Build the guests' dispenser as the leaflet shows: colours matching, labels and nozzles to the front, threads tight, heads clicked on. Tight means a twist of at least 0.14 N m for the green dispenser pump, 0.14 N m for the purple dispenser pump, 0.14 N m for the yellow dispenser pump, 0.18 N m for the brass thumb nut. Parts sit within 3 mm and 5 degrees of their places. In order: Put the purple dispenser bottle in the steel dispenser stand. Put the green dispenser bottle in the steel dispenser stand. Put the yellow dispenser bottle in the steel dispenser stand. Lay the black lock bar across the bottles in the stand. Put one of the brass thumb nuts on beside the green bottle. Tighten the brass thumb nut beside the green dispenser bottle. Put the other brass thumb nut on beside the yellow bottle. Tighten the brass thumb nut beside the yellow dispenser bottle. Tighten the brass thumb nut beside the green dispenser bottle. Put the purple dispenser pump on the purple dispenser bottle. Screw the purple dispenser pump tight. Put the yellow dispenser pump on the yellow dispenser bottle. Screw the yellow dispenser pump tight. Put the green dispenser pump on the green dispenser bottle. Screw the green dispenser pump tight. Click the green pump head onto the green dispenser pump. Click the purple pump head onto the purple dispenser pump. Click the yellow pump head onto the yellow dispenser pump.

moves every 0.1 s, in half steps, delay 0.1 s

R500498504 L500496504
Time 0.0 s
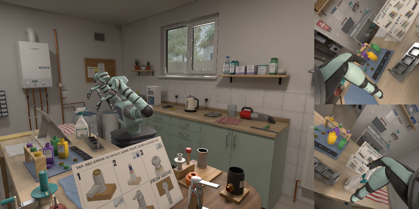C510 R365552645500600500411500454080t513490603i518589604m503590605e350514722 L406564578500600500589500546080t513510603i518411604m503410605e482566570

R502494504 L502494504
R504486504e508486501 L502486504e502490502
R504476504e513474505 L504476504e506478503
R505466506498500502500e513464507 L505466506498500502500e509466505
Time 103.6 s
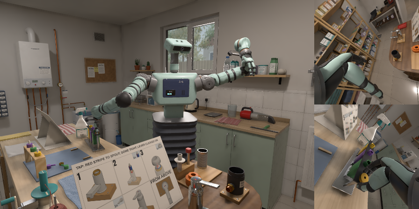C510 R389607577500600500464500593032t513517605i518561605m503561605e452537512 L629502523500600500491500600080t513510603i518411604m503410605e663495599

hold
hold
Rt500504500i500496500m500496500
Rt500505500i500495500m500495500
Rt500505500i500495500m500495500
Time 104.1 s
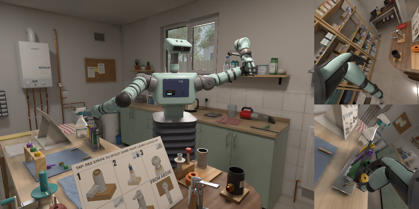C510 R389607577500600500464500593030t513517605i518561605m503560605e452537512 L629502523500600500491500600080t513510603i518411604m503410605e663495599

Rt499505500i500495500m500495500
Rt499505500i500495500m500495500
Rt500502500i500498500m500499500
Rt501513496i499492497m500496498
Rt503525490i499485494m501493496
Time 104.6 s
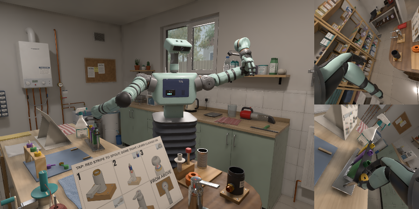C510 R389606577500600500464500593021t513522605i518555606m503555606e452537512 L629502523500600500491500600080t513510603i518411604m503410605e663495599

R500500502500510500500t503531486i499481492m501490495
R500498504500542500500t503529487e477494506
R500498504498570500500t503530487i499481492m500490496
R500498504500580500500t505529487m500489496
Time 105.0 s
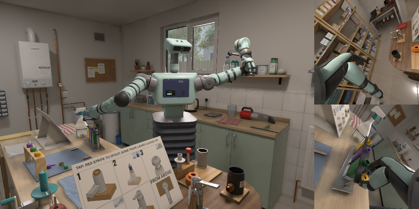C510 R389607577500600500485500599017t510524604i518554605m504555605e450536513 L629502523500600500491500600080t513510603i518411604m503410605e663495599

R502498504500582500500t508529488m500488496
R504498504500584500500t511529487i499482493e441498530
R506496503500574500500e455512529
R508496501500540498500t511530487i498486494m501486494
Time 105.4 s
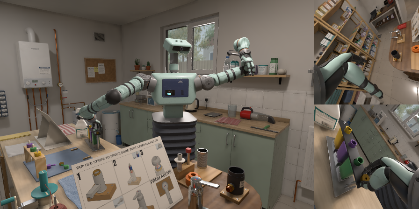C510 R388607577500600501545500589016t509524604i520549604m503556606e437534517 L628502523500600500491500600080t513510603i518411604m503410605e663495599

R506496499498512500500
hold
Rt505527488m501484494
R510496495t498510495i499492497m500489496
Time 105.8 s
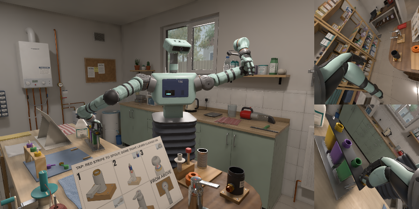C510 R388607578500600500555500584000t521540599i518547603m504554605e434535520 L628501523500600500491500600080t513510603i518411604m503410605e663495599

Rt496492503i501499500m499500500
Rt495488504i501502501m499505501
Rt494487504i501503500m500506501
Rt494487504i500504500m500505501
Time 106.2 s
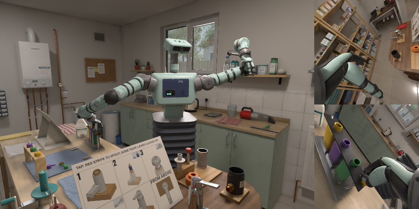C510 R389607579500600500555500583000t523539599i519548604m503555605e434535520 L629502524500600500491500600080t513510603i518411604m503410605e663495599

Rt494486504i500504500m500504500
Rt491478505i500508501m500507500
Rt489472505i500509502m500505500
Rt487470504i499508501m501502500
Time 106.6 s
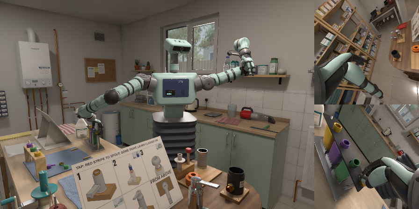C510 R389606579500600500555500583013t523533601i519555604m503562606e434534520 L629502524500600500491500600080t513510603i518411604m503410605e663495599

Rt486469503i499506501
Rt484473500
Rt496498499
R500498500500488500500t502510500e518520496
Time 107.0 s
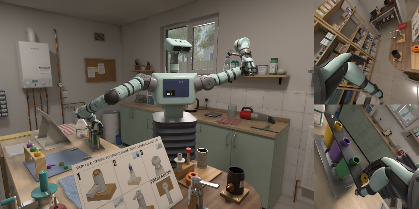C510 R389607577500600500555500584047t508502604i518562605m504563606e434534519 L629502523500600500491500600080t513510603i518411604m503410605e663495599

R500498504500448500500t505513501e565550482
R500498504500410500500
R500498502500398500500
R500496500500410500500t501502500
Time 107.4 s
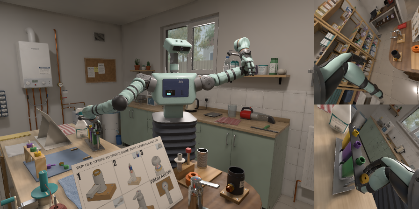C510 R389607577500600500511500599035t512514605i518562605m504562606e446543516 L629502523500600500491500600080t513510603i518411604m503410605e663495599

R500496500502448500500
R500496502500484502500
hold
R496500502500500500500
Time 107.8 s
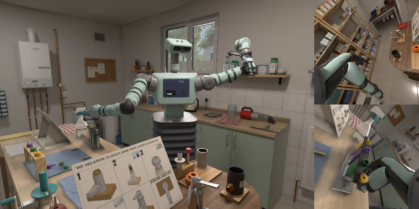C510 R389606577500600500478500598034t513516605i518562605m504562606e456548516 L630502523500600500491500600080t513510603i518411604m503410605e663495599

hold
hold
hold
Rt500504500i500496500m500496500
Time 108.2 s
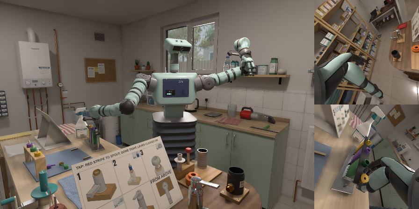C510 R389607577500600500478500598034t513516605i518562605m504562606e456548516 L629502523500600500491500600080t513510603i518411604m503410605e663495599

Rt500505500i500495500m500494500
Rt500505500i500494500
Rt500505500i500494500m500494500
Rt500505500i500494500m500494500
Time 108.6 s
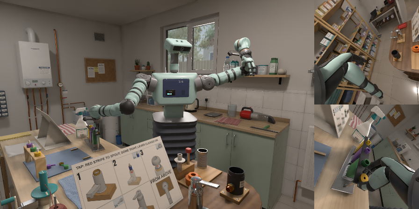C510 R389607577500600500478500598024t513520605i518557606m504557606e456548516 L629502523500600500491500600080t513510603i518411604m503410605e663495599

Rt500500499i500494500m500494500
Rt500503499i500498499m500498499
Rt501516495i499491496m500495497
Rt502527491i499485494m500492496
Rt503532487i499481492m500490495
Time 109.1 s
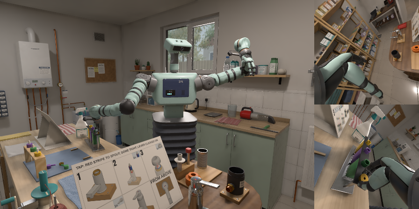C510 R389607577500600500478500598019t513522604i518553605m504554605e456548516 L629502523500600500491500600080t513510603i518411604m503410605e663495599

R500498500500510500500
R500498502500536500500m500489495
R500498502500558500500
R500498502500568500500
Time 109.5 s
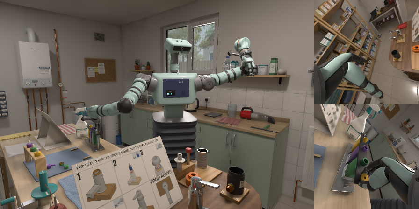C510 R389607577500600500497500600017t511524604i520552605m503554605e453547516 L629502523500600500491500600080t513510603i518411604m503410605e663495599

R500498504498570498500
R502498504498568498500t511529488
R504496502500560500500
R504496502500534500500t516529488m502487495
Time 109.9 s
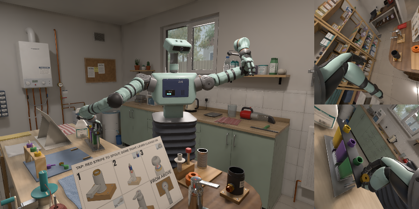C510 R388607577500600500546500589015t505525603i520549604m502555605e439539518 L629502523500600500491500600080t513510603i518411604m503410605e663495599

R506496499500512500500
Rt513529487i497487494m502485493
Rt507526488m501484493
Rt498512495i498493497m500489496
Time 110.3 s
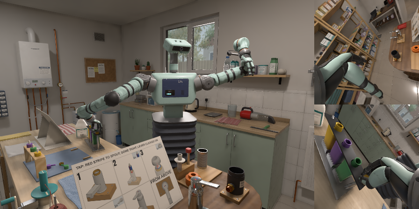C510 R388607578500600501555499583000t521538600i519546603m504555605e434537520 L628502523500600500491500600080t513510603i518411604m503410605e663495599

Rt494492504i500499500m499500501
Rt493487504i501502500m500504501
Rt493486504i501502500m500505501
Rt493487503i501502500m500504500
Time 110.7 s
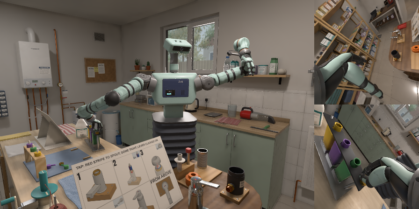C510 R388607578500600501556499583002t522537600i520548604m503556606e434537520 L629502524500600500491500600080t513510603i518411604m503410605e663495599

Rt493486503i500503500m500504500
Rt491480504i500509501m500506500
Rt489475504i499511501
Rt487472504i498510501m500503499
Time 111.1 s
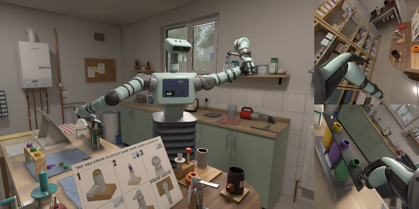C510 R388606579500600501556499583012t523533600i520554604m503562606e434537520 L629502524500600499491501600080t513510603i518411604m503410605e663495599

Rt486470503i498506501m500500499
R501500494500498500500t489484500
Rt499502500
Rt503509500
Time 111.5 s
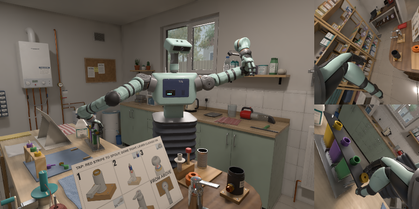C510 R389607577500600500555500583044t509505604i518562605m503563605e435537520 L629502522500600500491500600080t513510603i518411604m503410605e663495599

Rt504510500
R500496504
Rt501503500
R500498500500486500500
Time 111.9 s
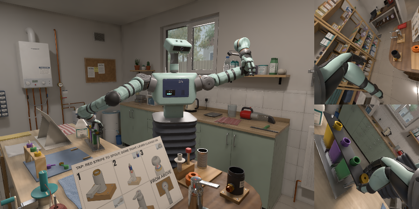C510 R389607577500600500555500583035t512515604i518562605m503563605e435537520 L629502523500600500491500600080t513510603i518411604m503410605e663495599

R500500500500446500500
R500498500500412500500
R502496498500398500500
R502496500500408502500
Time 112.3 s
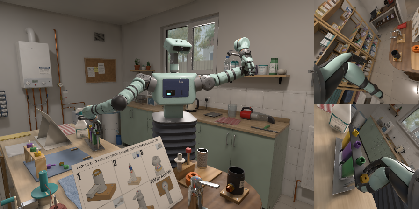C510 R389607577501600500511500599034t512516604i518562605m503563605e445542517 L629502523500600500491500600080t513510603i518411604m503410605e663495599

R500496504500448502500
hold
hold
hold
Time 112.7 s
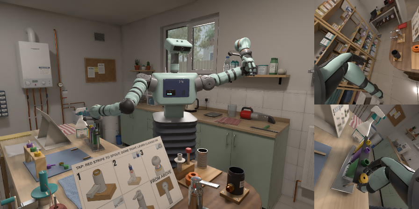C510 R389606577500600500478500598034t512516604i518562605m503563605e456548515 L630502523500600500491500600080t513510603i518411604m503410605e663495599

hold
hold
R500498500
R500498500
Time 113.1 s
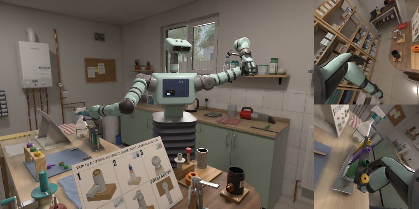C510 R389607577500600500478500598034t512516604i518562605m503563605e456548515 L629502523500600500491500600080t513510603i518411604m503410605e663495599

R500498500
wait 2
Ri500499500m500499500
Rt500504500i500495500m500495500
Ri500495500
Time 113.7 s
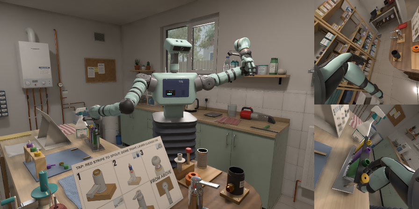C510 R389607577500600500478500598034t512516604i518562605m503563605e456548515 L629502523500600500491500600080t513510603i518411604m503410605e663495599

Rt500504500i500495500m500495500
Rt500504500i500494500m500495500
Rt500504500i500495500m500495500
Rt500504500m500495500
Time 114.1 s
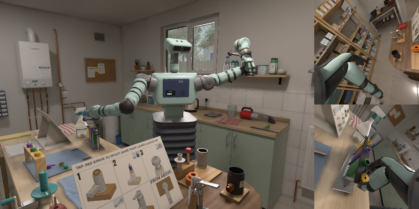C510 R389607577500600500478500598022t513521604i518555606m503556605e456548515 L629502523500600500491500600080t513510603i518411604m503410605e663495599

Rt500501500m500499500
Rt501512497i499490497m500496498
Rt502523492i499483494m501493497
Rt503530487i499479491m501490495
R500498502500520500500t503528488
R500498502500550500500t503529488i497479491m500489496
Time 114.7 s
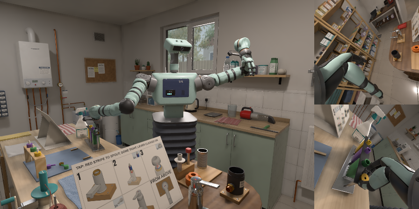C510 R389607577500600500478500598017t513524604i519552605m503555605e456548515 L629502523500600500491500600080t513510603i518411604m503410605e663495599

R500498504500566500500t504528488i494482492m500488495
R502496504500570498500i493485493m500486495
R506496503500570498500t510528488m501485494
R510498499498568500500t504522491i500486494m502480492
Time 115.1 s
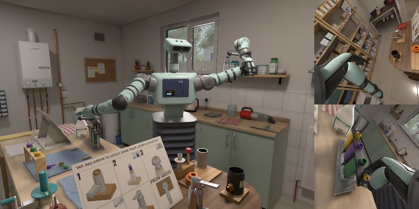C510 R388607577500600500523500597010t512530602i516547604m502558606e444541517 L628502523500600500491500600080t513510603i518411604m503410605e663495599

R510494497498548500500t500516493i501487495m501487496
R507496491500520500500i502487494
Ri500484493m501488496
Rt498513493i498483492m501487495
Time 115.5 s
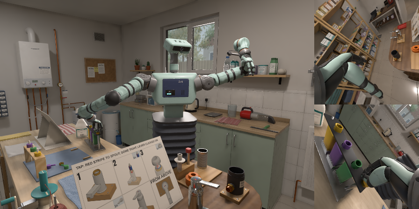C510 R389607579500600500555500584000t518541599i519545604m503552605e435536520 L629502524500600499491501600080t513510603i518411604m503410605e663495599

R501498490i500482492
Rt498514493i499481491m500486494
Rt498513493m500487494
Rt497508496i500487493m500490495
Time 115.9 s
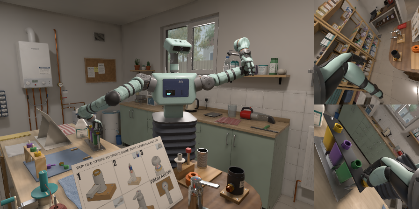C510 R389607579500600501555500584000t519541600i517546605m504552606e435536520 L629502524500600500491500600080t513510603i518411604m503410605e663495599

Rt495492502i500502498m500500498
Rt494477505i500514500m500508499
Rt494475505i500514500m500509499
Rt493471505i500512501m500510500
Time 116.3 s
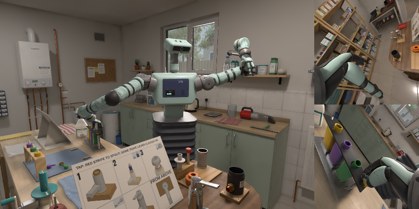C510 R389606578500600501555500584005t519537600i518553605m503556605e435536520 L629502524500600500491500600080t513510603i518411604m503410605e663495599

Rt493477502m500505501
Rt498493500m500502500
Rt500501500
Rt501505500i500501500
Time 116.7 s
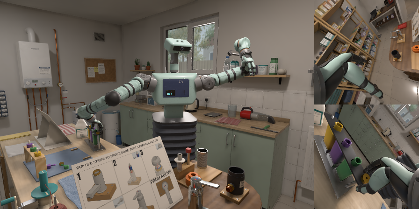C510 R389607577500600501555500584038t512511604i518562605m503563605e435536519 L629502522500600500491500600080t513510603i518411604m503410605e663495599

R500498504500498500500
R500498502498464500500
R500498500498422500500
R502498498500402500500
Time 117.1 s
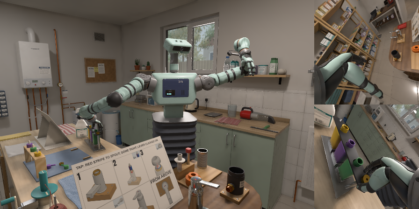C510 R389607577500600499537501593034t512516605i518563605m503563605e438538518 L629502523500600500491500600080t513510603i518411604m503410605e663495599

R502496498502400500500
R500496502502432502500
R500498504500474502500
R498498504500494500500
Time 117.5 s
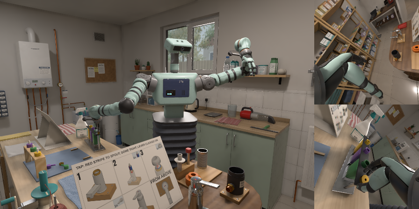C510 R389606577500600500479500598034t513516605i518563605m503563605e455547515 L630502522500600500491500600080t513510603i518411604m503410605e663495599

R496500502
hold
hold
R506498497
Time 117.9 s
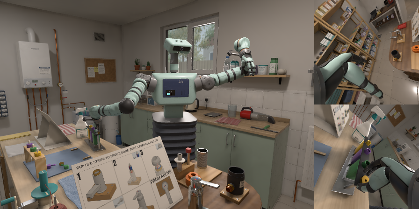C510 R389607577500600500478500598034t513516605i518563605m503563605e456547515 L629502523500600500491500600080t513510603i518411604m503410605e663495599

R510498497
hold
R502498502
hold
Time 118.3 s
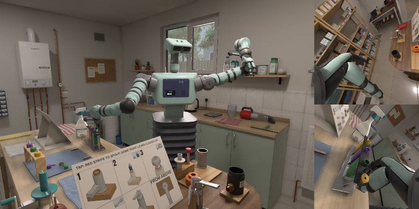C510 R390607576500600500478500598034t513516605i518563605m503563605e457547515 L630502523500600500491500600080t513510603i518411604m503410605e663495599

R498498502
hold
hold
Rt500505500i500495500m500496500
hold
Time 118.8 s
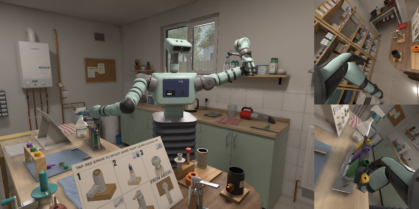C510 R390607576500600500478500598034t513516605i518563605m503563605e457547515 L629502523500600500491500600080t513510603i518411604m503410605e663495599

Rt500505500i500495500m500496500
Rt500505500i500495500m500496500
Rt500504500i500495500m500496500
Rt500499500i500495500m500496500
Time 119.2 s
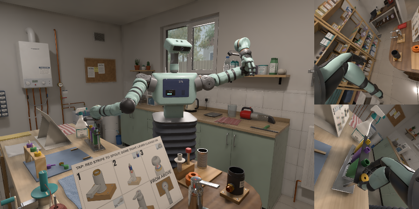C510 R390607576500600500478500598023t513521605i518556605m503558605e457547515 L629502523500600500491500600080t513510603i518411604m503410605e663495599

Rt500499500i500499500m500496500
Rt500502499m500501500
Rt501514497i500492498m500497499
Rt502524492i499485495m500494497
hold
Rt502523492i499485494m500493497
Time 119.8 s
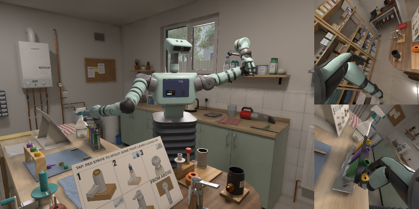C510 R390607576500600500478500598018t513523604i518553605m503555605e457547515 L629502523500600500491500600080t513510603i518411604m503410605e663495599

R500498502500516500500i499484494
R500498504498544500500
R500498504498562500500t504525491i499483494m501492498
R502498502500570500500t506528489i499482493m501491497
